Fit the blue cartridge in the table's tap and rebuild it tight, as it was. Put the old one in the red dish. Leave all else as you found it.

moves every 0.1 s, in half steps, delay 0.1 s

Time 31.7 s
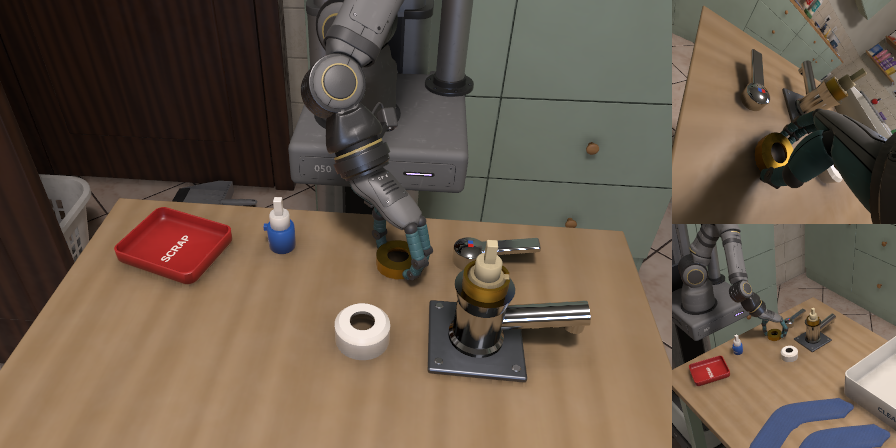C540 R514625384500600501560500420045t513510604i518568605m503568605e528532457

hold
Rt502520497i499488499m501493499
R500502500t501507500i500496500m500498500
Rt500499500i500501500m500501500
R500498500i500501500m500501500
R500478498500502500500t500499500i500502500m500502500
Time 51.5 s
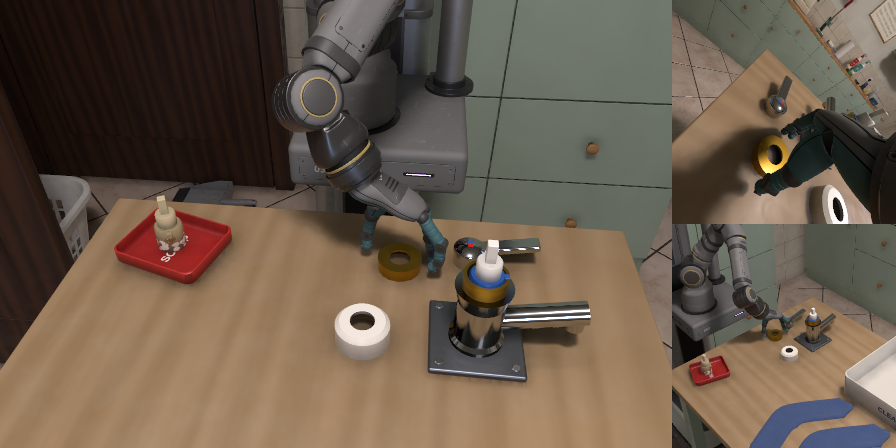C540 R514623384500600500592500461066t512501605i517578607m504581605e527537448

Rt500510500i500493499m500488500
R498504500t500506500i500491499m500488500
Rt500505500i500491500m500495500
R498496500t500505500i500501500m500500499
R498474500500498500500t501515498i500498500m500499499
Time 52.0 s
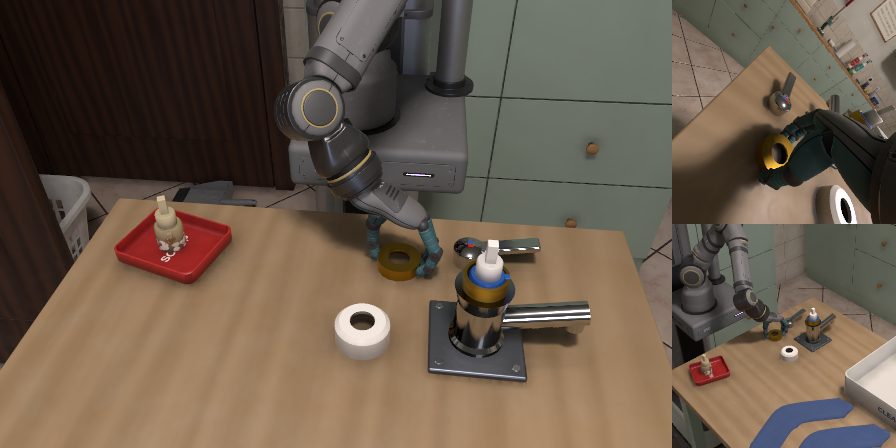C540 R514625384500600500592500460048t512508605i517569606m503569606e527538446

R498444500t502522496i500493499m500495499
R500408498500494500500i500489499m500493499
R502384496500492500500t501520496i500486498m500489498e475464547
R512376479500490500500
R524378457500492500500
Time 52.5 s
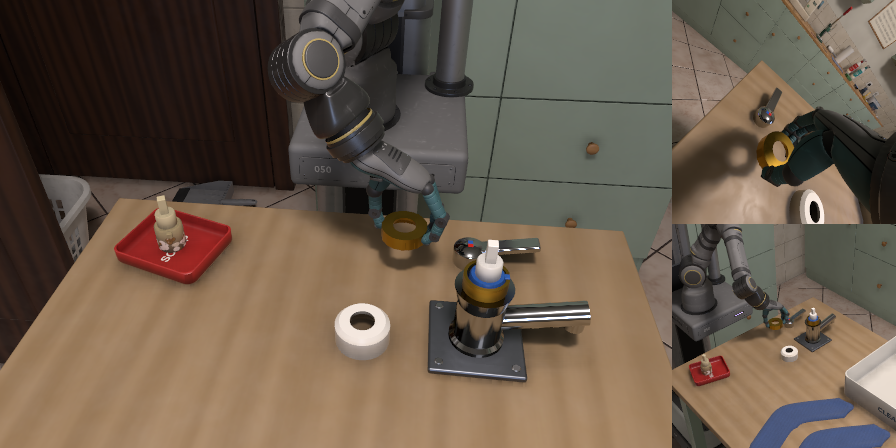C540 R515610384500600500593500464046t513512604i518571605m503570605e525533452

R539392431500492500500i499487499m501491499
R549406412500492498500
R558426401500490498500
R561440397500490498500
R558460403500490500500
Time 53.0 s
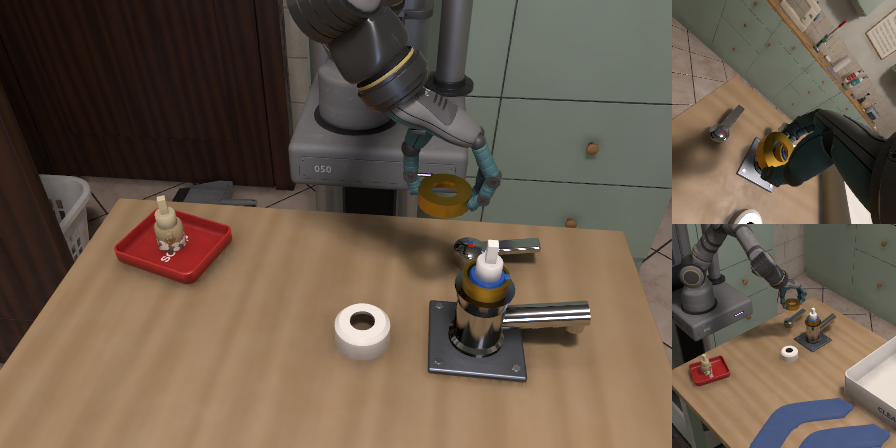C540 R524588368500600500595500470046t513512604i517570605m503570605e525536448

R549478416500492498500
R532506444500492498500
R517526470500492498500
R505528489500494498500
R500516496
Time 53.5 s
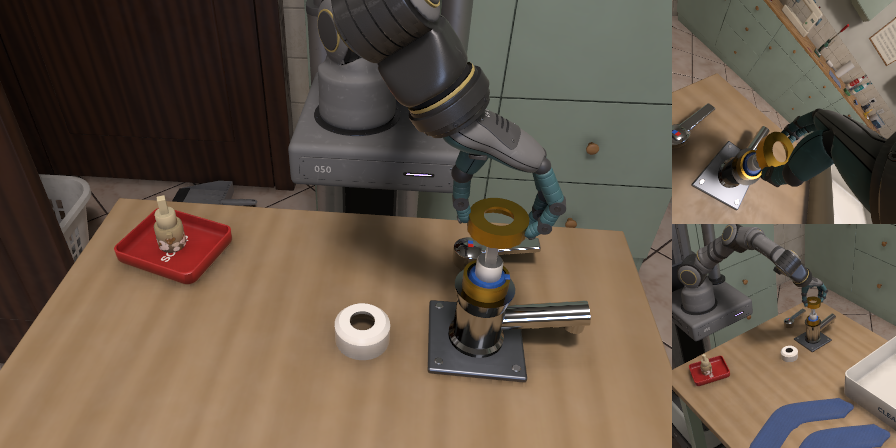C540 R532587354499600501597501476046t513512604i517570605m503570605e523547433

hold
hold
hold
R498516500t500521496i500487499
R496534502
R496546502
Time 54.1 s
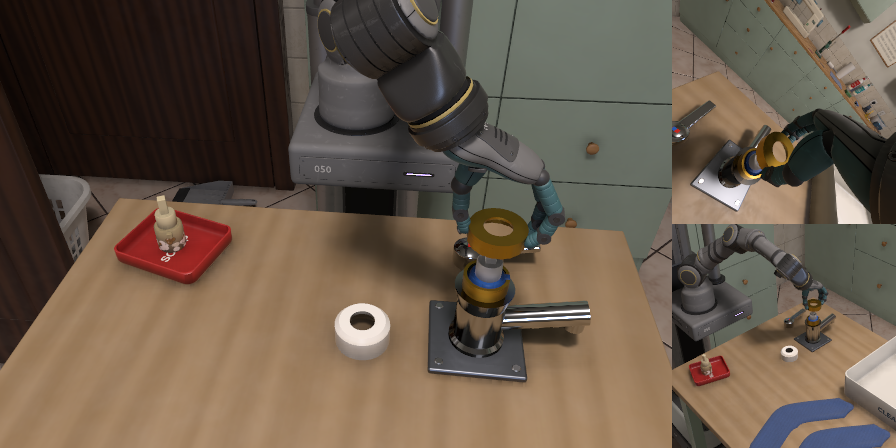C540 R532590354500600500597500477046t513512604i518570605m504570605e523548433

R496548502
R498540500
R500534500
R500526500e512510497
R498522500e514512497
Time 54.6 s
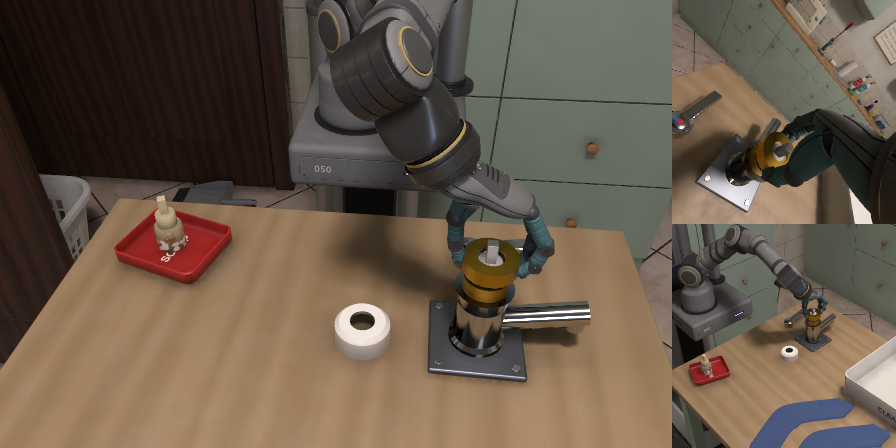C540 R532599354500600500597500477046t512512604i518570605m504570605e526550432

R498516500
R498514500498502500500
R498508500498518500500
R500504500500542500500
R500502500500580500500
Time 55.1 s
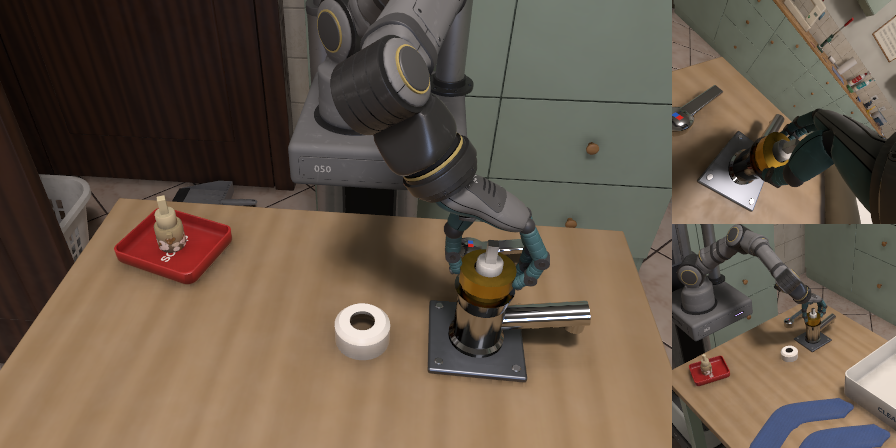C540 R532602354500600500596500472046t512511604i518570605m504570605e528551433

R500502498500612500500
R500502500500632500500e569466595
R498504500502640500500
R498504500502642500500
R498502498500636500500t503522496
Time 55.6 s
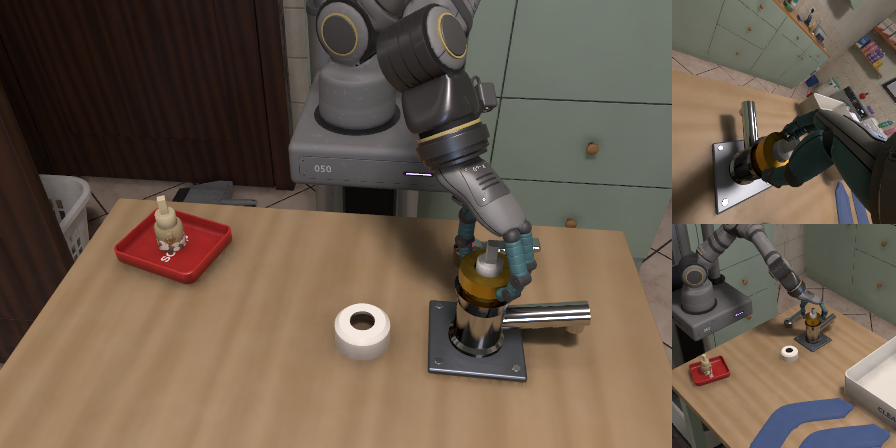C540 R532602354500600501543500410046t511511604i518570605m504570605e540544448

R498500498498598502500
hold
hold
hold
hold
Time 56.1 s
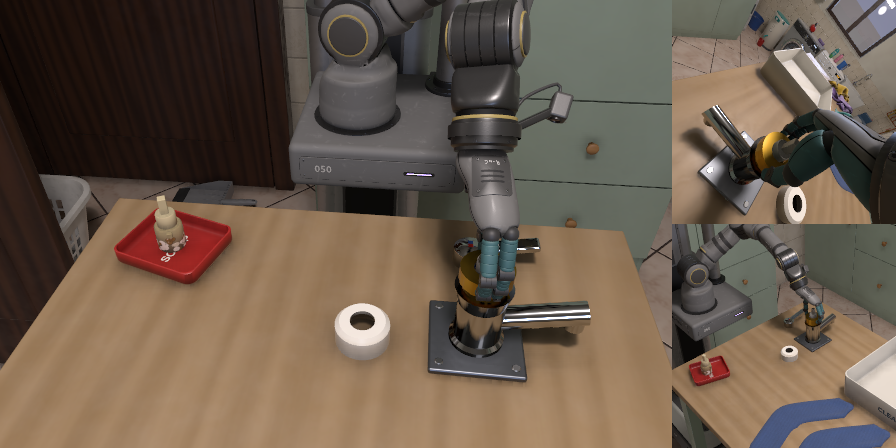C540 R532602354500600500491500400046t512511605i518570605m504569605e553552456

Rt502517498i499491500m500494499
R497502494t500506500i500497500m500498500
R504502485t500499500i500501500m500501500
R513500474500498500500t500499500
R524500465500494500500t500500499i500503500m500503500
R530500459500492498500t501502500i500504500m500503500
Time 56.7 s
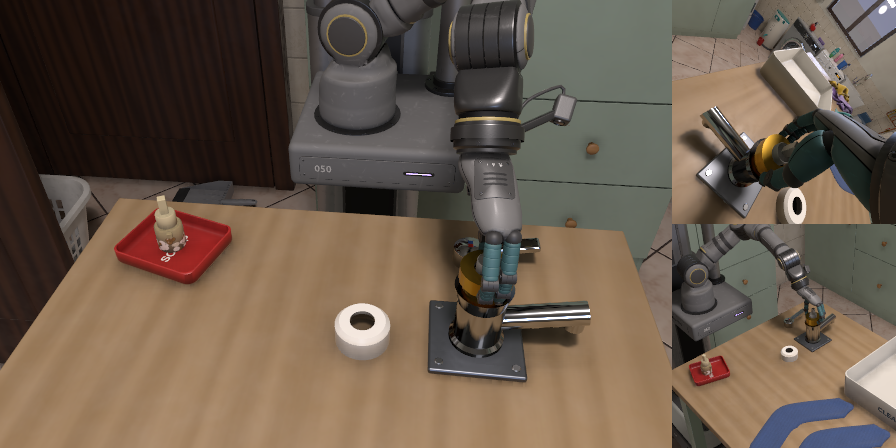C540 R533602353500600500491500400052t511505604i518570605m504570605e553553454

R527500449500490498500t501502500i500506500m500506500
R514500440498488500500t499500500i500507500m500507500
R491500439498488500500t496501501i499504500m500505500
R470500447498486500500
R450500465500486500500t492503501
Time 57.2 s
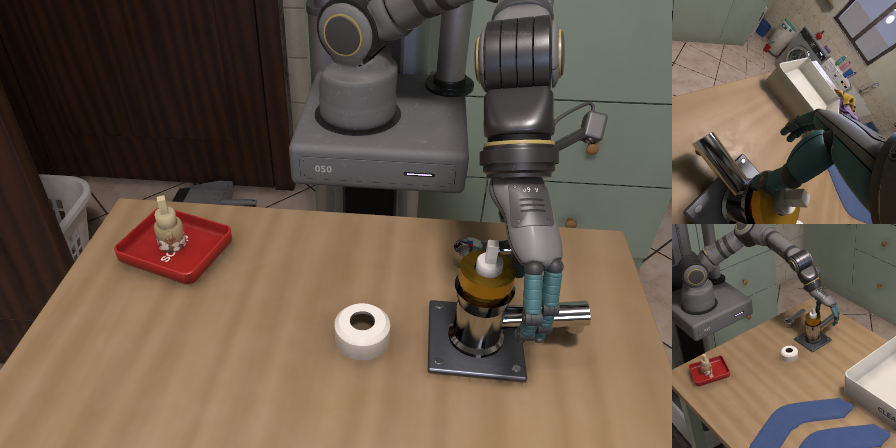C540 R538602343500600500498500400067t519498604i518578606m504577605e550557446

R438500489500484500500t487503500
R439502517500484500500t485498499
R454502543500484500500t485492498
R484502558498486500500t492488498e509466543
R511500561498486500500t497489498e516470551
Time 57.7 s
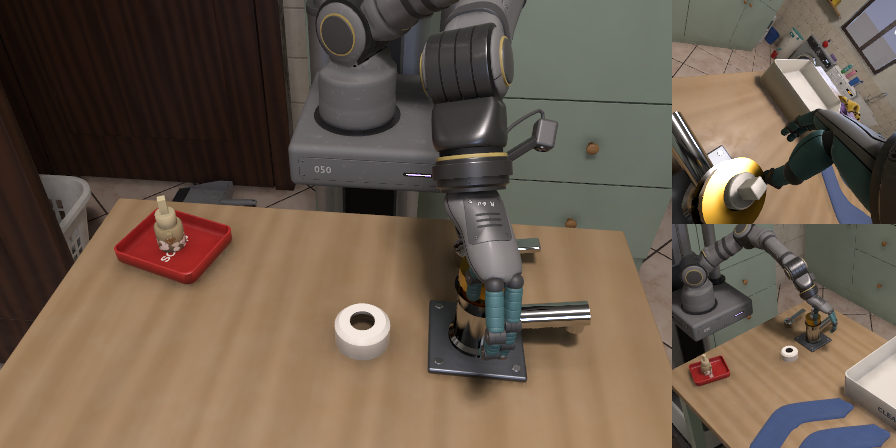C540 R528602341500600500508500400057t508508605i517578606m504578605e544553442

R536500552500486500500t502490499e519478548
R552500535500486498500t505493499e518488536
R561500507500486498500t508496500e514502515
R561500483500486500500t509500501e507514491
R548500459502486500500t509504502
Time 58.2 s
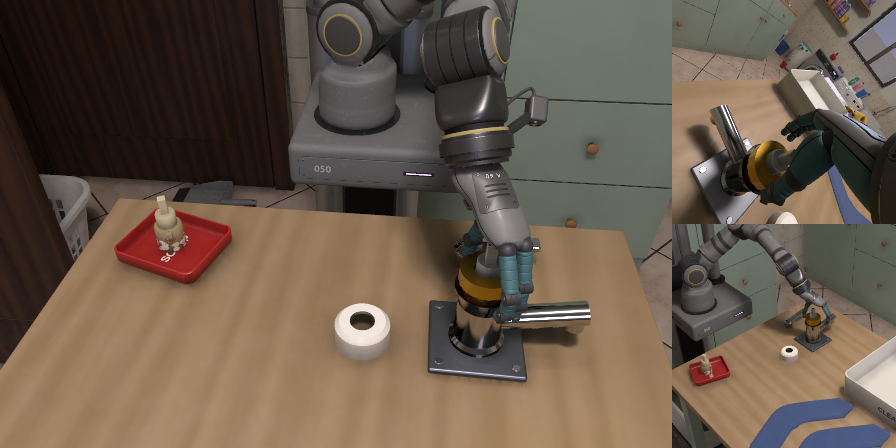C540 R534602350500600499518499402072t505493602i517578606m504578605e547549451

R526500443500488500500t506508502
R496500440500488500500t501509501
R468500447500486500500t497509501
R448500467500486500500t493508501
R437500491500486500500t491504501
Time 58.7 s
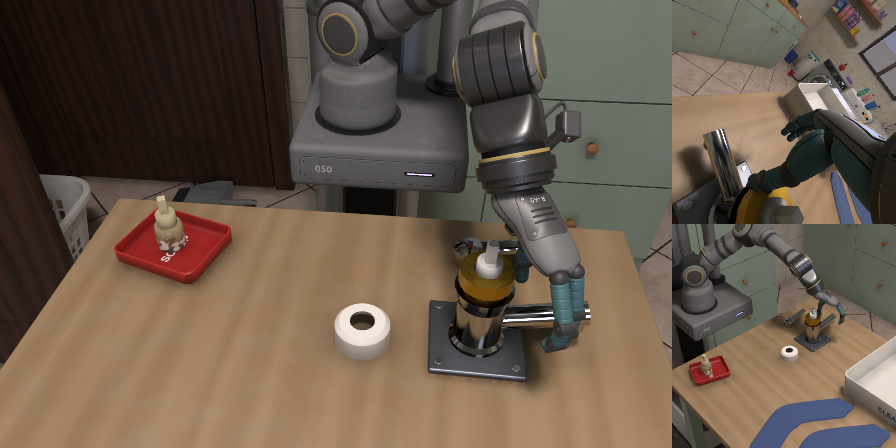C540 R540602341500600500527500404065t524500604i517578606m504578605e544554442

R442502520498484500500t488497500
R455502545498484498500t487490499
R484504560500484498500t492485499
R511502563500486498500t498484499
R538500552500486500500t503487499
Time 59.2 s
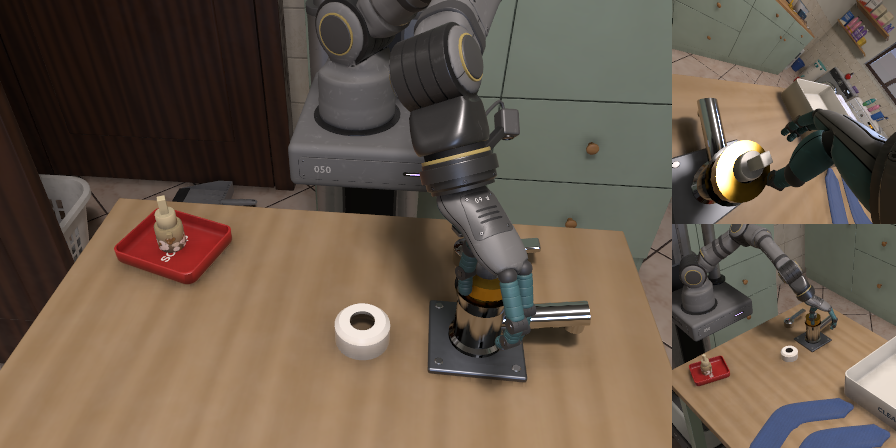C540 R530603344500600500537500407058t506508604i517578606m504578605e540549442

R556500536500486500500t507492499
R563500509500488500500t509498500
R560500481500488500500t509502501
R544498457500488500500t507506501
R522500443500486500500t502508501
